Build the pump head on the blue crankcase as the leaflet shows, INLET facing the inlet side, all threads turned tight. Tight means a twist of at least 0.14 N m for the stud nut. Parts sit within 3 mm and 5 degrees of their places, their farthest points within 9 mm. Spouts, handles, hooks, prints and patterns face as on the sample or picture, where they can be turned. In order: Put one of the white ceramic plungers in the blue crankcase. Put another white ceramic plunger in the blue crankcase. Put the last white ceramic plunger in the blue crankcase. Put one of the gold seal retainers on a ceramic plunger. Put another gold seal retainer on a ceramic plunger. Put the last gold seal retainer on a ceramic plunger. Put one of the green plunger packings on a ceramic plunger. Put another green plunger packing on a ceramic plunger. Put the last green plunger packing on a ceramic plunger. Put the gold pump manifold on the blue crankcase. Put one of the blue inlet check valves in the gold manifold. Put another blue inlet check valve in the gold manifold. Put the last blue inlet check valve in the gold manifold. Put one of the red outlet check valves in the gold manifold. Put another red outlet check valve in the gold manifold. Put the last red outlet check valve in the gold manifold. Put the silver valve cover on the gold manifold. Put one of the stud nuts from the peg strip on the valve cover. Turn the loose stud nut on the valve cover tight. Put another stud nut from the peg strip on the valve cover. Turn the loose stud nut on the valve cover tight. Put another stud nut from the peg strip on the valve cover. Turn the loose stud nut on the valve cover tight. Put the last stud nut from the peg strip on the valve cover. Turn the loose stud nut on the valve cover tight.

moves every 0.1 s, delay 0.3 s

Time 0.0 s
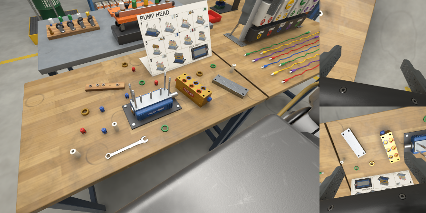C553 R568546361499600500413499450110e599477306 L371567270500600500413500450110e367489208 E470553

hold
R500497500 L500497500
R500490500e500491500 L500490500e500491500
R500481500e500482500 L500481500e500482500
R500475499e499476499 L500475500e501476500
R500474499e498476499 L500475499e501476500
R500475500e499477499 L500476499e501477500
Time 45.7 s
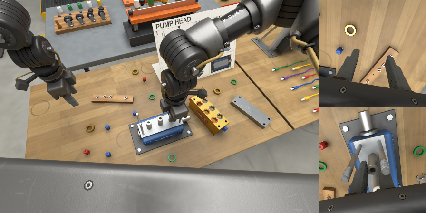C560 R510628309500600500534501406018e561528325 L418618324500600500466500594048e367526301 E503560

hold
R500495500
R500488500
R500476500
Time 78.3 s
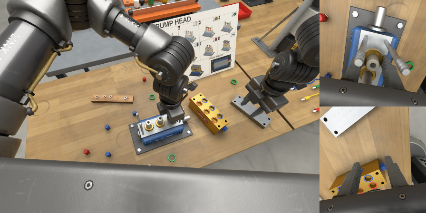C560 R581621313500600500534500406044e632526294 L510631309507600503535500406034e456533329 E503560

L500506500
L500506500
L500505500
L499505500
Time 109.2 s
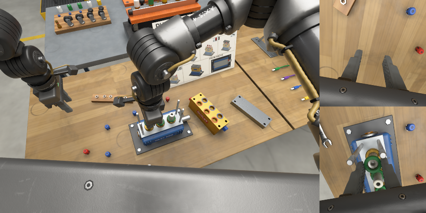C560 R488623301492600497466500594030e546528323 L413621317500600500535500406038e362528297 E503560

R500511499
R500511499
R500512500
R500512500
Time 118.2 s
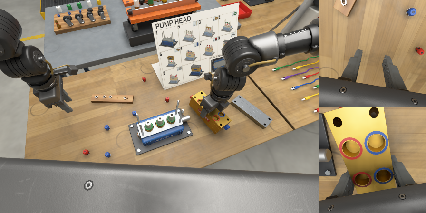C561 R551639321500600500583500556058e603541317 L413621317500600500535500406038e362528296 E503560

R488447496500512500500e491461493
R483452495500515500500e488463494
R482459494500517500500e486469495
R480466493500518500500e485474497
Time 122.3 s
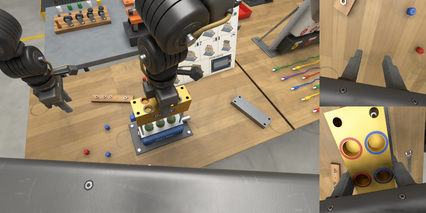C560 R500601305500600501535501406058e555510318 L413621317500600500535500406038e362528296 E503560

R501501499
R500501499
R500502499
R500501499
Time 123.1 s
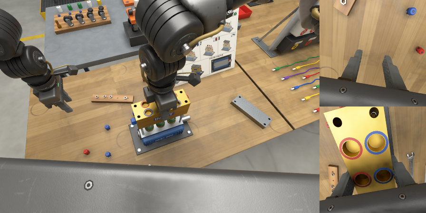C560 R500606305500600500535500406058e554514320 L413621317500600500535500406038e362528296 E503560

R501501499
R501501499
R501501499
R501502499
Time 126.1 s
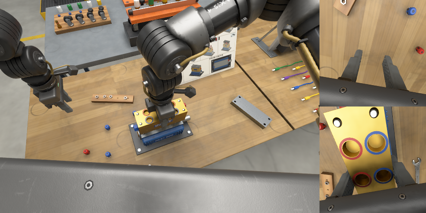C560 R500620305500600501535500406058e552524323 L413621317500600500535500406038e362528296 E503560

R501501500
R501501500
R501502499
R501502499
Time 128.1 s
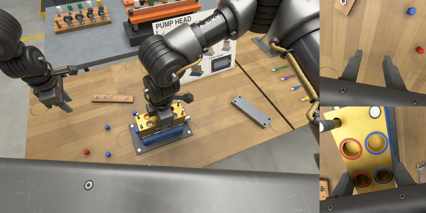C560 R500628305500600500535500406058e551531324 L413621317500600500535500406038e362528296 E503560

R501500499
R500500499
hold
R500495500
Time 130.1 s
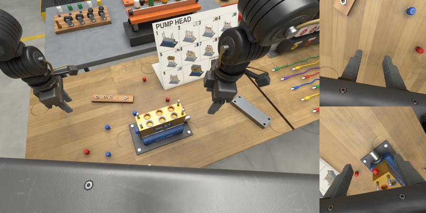C560 R544603312499600501486501401076e597510313 L413621317500600500535500406038e362528297 E503560

R563514510500521500500e548517465
R562516510500520500500e543518465
R562518510501520499500
R558519509501519499500
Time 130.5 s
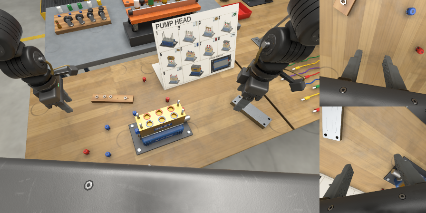C560 R570608316500600500458500409076e622516301 L413621317500600500535500406038e362528296 E503560

R552520508500517499500
R543521507500514500500
R534522506500511500500
R523519505501507499500
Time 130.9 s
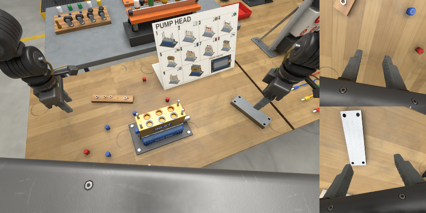C560 R594615320500600500435500424076e638525286 L413621317500600500535500406038e362528297 E503560

R514516503501504499500
R505510501
hold
hold
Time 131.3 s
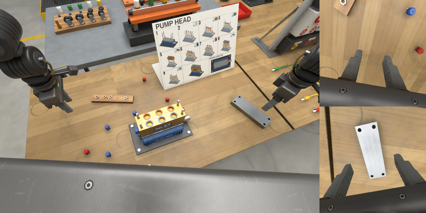C560 R607624322500600500425500434076e644532280 L413621317500600500535500406038e362528297 E503560

hold
R500500500
R500499500e499497501 L500499500
R500495500e499493501 L500495500
R500488500e499486501 L500488500e500489500
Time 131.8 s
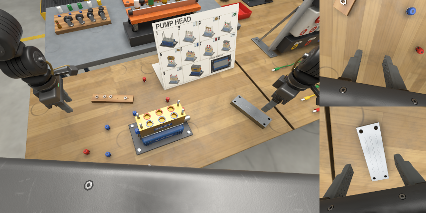C560 R608625322500600501424500435076e645533280 L413621317500600500535500406038e362528297 E503560

R500481500e499480501 L500481500e500482500
R500475500e499475500 L500475499e500476499
R500471500e500475499 L500472499e500474498
R500474499e500478499 L500474500e500477499
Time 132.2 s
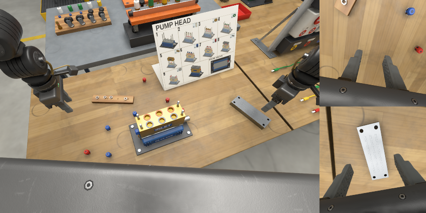C560 R608625322500600500424500434076e645533280 L413621317500600500535500406038e362528296 E503560

R500478499e500479500 L500478500e500479500
R500480500e500479501 L500480500e500479500
R500479501e500479501 L500479500e500478500
R500479500e500479501 L500479500e500479500
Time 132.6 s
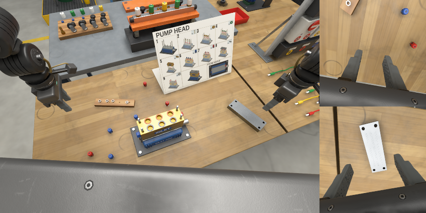C560 R608623322500600501425500434076e645531279 L413619317500600500535500406038e362527296 E503560

R500479499e500478501 L500479500e500479500
R500478499e500478500 L500478499e500478500
R500477500e500478501 L500478500e500477500
R500479500e500478501 L500479500e500478501
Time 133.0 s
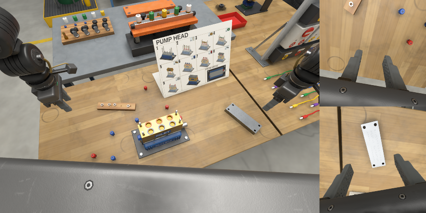C560 R608624322500600501424500434076e645532279 L413619317500600500535500406038e362527296 E503560

R500485500e499481502 L500485500e500482502
R500493500 L500492500
hold
hold
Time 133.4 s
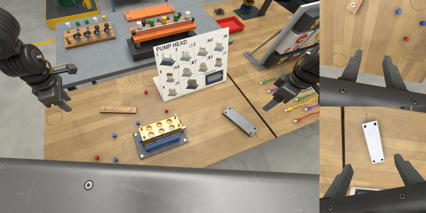C560 R608624322500600501424500434076e645532280 L413620317500600500535500406038e362527296 E503560

hold
hold
L505499499
L511499499
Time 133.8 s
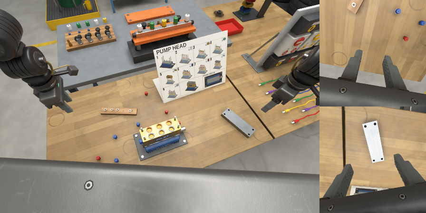C560 R608626322500600501424500434076e644533280 L413621317500600500535500406038e362528297 E503560

L522505499
L532513497
L541523494
L545530489500500500492e543516541
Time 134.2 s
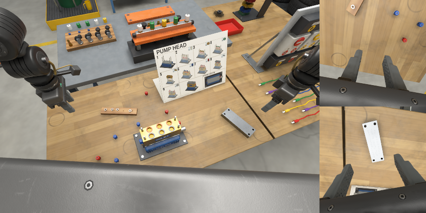C560 R608625322500600501424500434076e645533280 L416621317500600500535500406038e364528298 E503560

L544535482
L540538475
L533541469
L527543463
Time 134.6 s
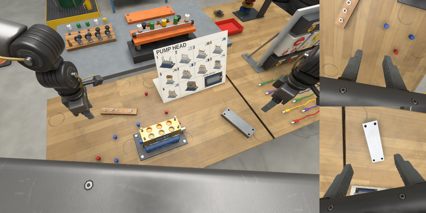C560 R608625322500600501424500434076e644533280 L433631313499600500535500406033e377532312 E503560

L519542459
L513542456e534553509
L506538460e526549502
L502535463e519547497
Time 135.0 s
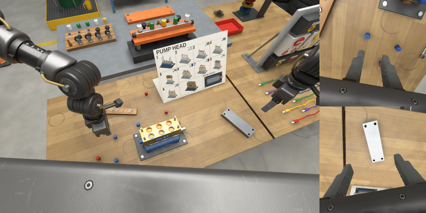C560 R608626322500600501424500434076e644533280 L446648300499600500535500406030e397548325 E503560

L500531469e513541494
L498527475
L498521483500501499500
L499514491e491521489
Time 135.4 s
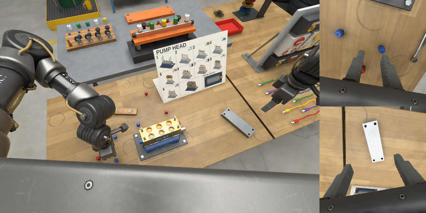C560 R608626322500600501424500434076e644533280 L448664284499600500535500406030e409569326 E503560

L499508496500500500500e493513493
hold
R500499500
hold
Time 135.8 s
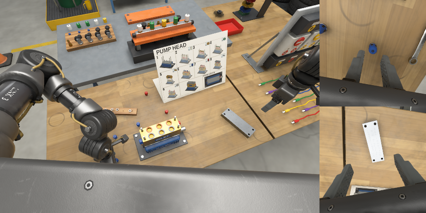C560 R608625322500600501424500434076e644532280 L448672278500600500534500406030e409581322 E503560

hold
L499504500
L499510500
L500516500e486516488
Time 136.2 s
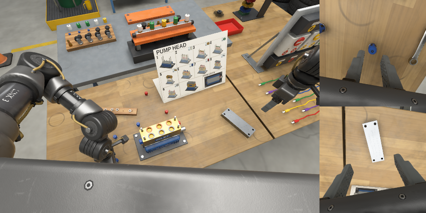C560 R608625322500600501424500434076e644532280 L448672278500600500534500406030e408582322 E503560

L500519500e482521483
L500517500e484518485
L500513500
L500507500
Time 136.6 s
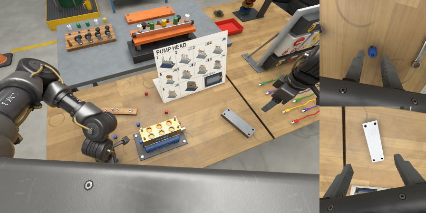C560 R608625322500600501424500434076e644533280 L448677278500600500534500406030e406586319 E503560

hold
hold
hold
L500499500500500500469
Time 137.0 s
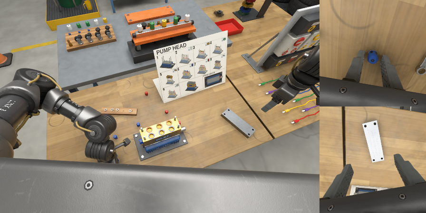C560 R608625322500600501424500434076e645533280 L448682278500600500534500406030e402591315 E503560

hold
L500500500
hold
hold
hold
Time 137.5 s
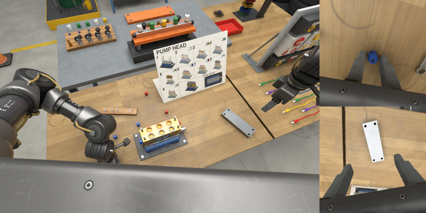C560 R608625322500600501424500434076e645533280 L448681278500600500534500406019e402591315 E503560

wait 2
L500495500
L501488501
L503479505
L507471509
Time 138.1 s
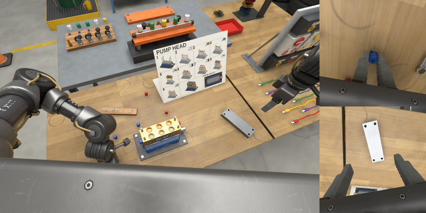C560 R608626322500600501424500434076e644533280 L448681278500600500534500406015e401591315 E503560

L513461516
L518455522500500500500e532449529
L522453524e537437529
L525452524
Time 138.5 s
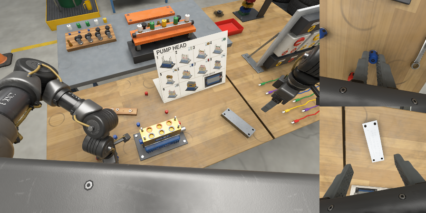C560 R608625322500600501424500434076e645533280 L450672281500600500534500406015e405585319 E503560

L529452522
L533453520
L537456517
L541460514
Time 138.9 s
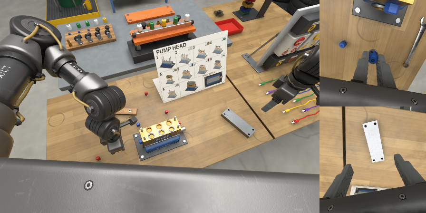C560 R608625322500600501424500434076e644532280 L459652291500600500534500406015e418562330 E503560

L542470509e536465499
L540481504
L533496501
L526509499
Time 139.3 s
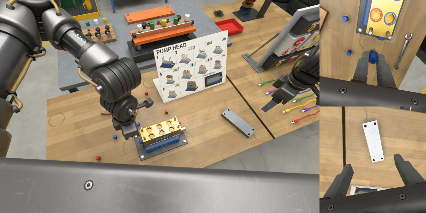C560 R608625322500600501424500434076e645532280 L475634298500600500534500406015e431542333 E503560

L518521499
L511528499
L505525499
L502518499
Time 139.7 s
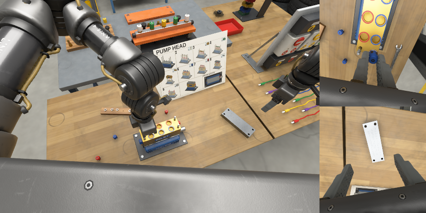C560 R608626322500600501424500434076e644533280 L487634298500600500534500406015e444538332 E503560

L500509500
hold
hold
hold
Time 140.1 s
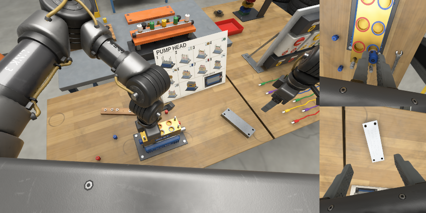C560 R608625322500600501424500434076e644532280 L490643298500600500534500406015e447547332 E503560

L500501500
L500503500
L500505500
L500506500
L500506500
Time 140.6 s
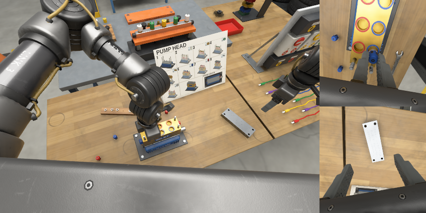C560 R608625322500600501424500434076e644533280 L490644298500600500534500406015e447548332 E503560

L499506500
L499506500
L499506500
L500507500
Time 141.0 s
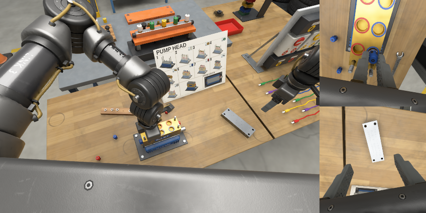C560 R608625322500600501424500434076e644533280 L490646298500600500535500406015e447551332 E503560

L500508500
L500508500
L499509500
L499510501
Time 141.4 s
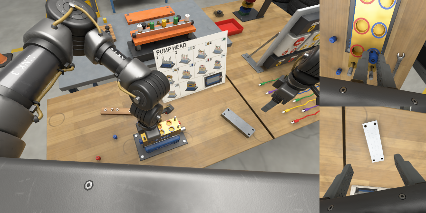C560 R608625322500600501424500434076e644533280 L490648298500600500534500406015e447552332 E503560

L499510501
L499511500
L500500500
hold
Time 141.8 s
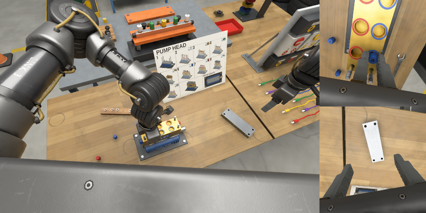C560 R608626322500600501424500434076e644533280 L490650298500600500534500406015e447554332 E503560

hold
hold
hold
hold
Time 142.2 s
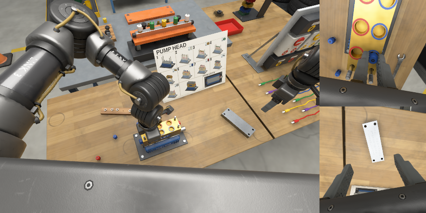C560 R608626322500600501424500434076e644532280 L490650298500600500534500406015e447554331 E503560

L499500500500500500510
L499500500500500500508
hold
hold
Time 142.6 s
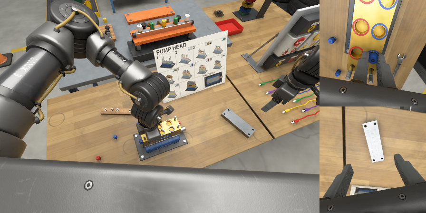C560 R608625322500600501424500434076e644532280 L490650298500600500534500406015e447554332 E503560

L500498500
L500492500
L499483500
L497471501
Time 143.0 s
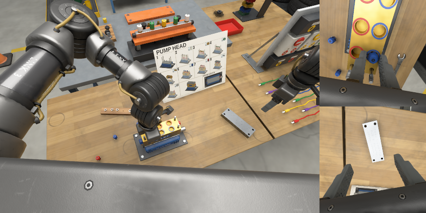C560 R608625322500600501424500434076e644532280 L490650298500600500534500406023e447554332 E503560

L493466501
L485470503
L474483504
L461497507
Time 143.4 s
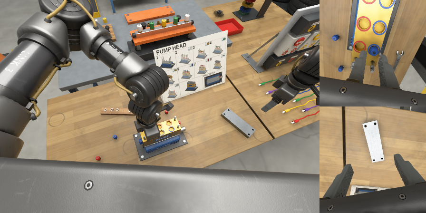C560 R608626322500600501424500434076e644533280 L489641298500600501535500406023e446549332 E503560

L452510509499500501508
L447523510e441519497
Re500500500 L446533510500500500500e438527492
L449540510
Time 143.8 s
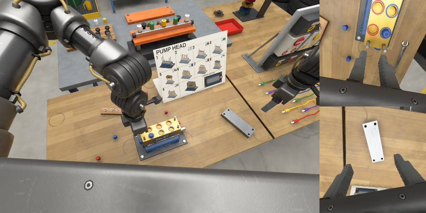C560 R608626322500600501424500434076e644533280 L477636300500600500534500406023e435541333 E503560

L454543508
L460545507
L467543506
L476539504
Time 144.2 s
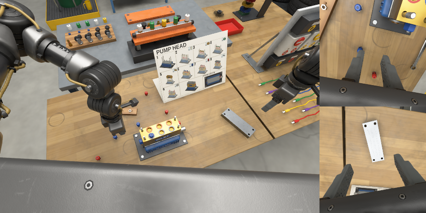C560 R608625322500600501424500434076e645532280 L456649304500600500534500406031e410551330 E503560

L484533503
L492524502e493515492
L497515501e498507497
L500507500e501504499
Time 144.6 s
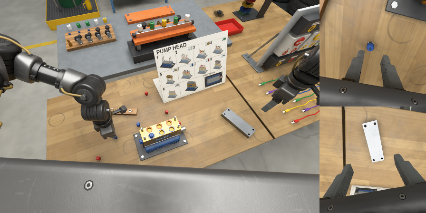C560 R608625322500600501424500434076e645532280 L444666306500600500534500406031e394565321 E503560

hold
hold
hold
L500504500
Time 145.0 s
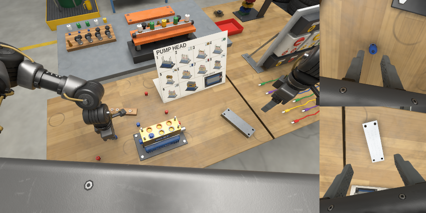C560 R608626322500600501424500434076e644532280 L442672307500600500534500406031e391570319 E503560

L500510500
L500516499
L500518499
L500517499
L500513500
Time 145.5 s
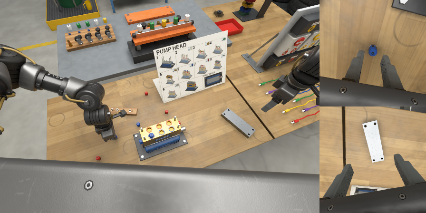C560 R608625322500600501424500434076e644532280 L442675307500600500534500406031e392571319 E503560

L500507500
hold
hold
L500499500500500500468
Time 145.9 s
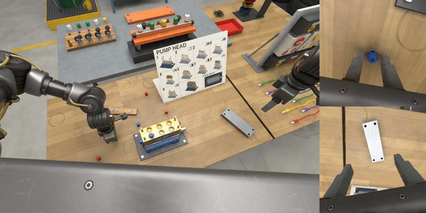C560 R608625322500600501424500434076e645532280 L442681307500600500534500406031e392576317 E503560

hold
L500500500
hold
hold
hold
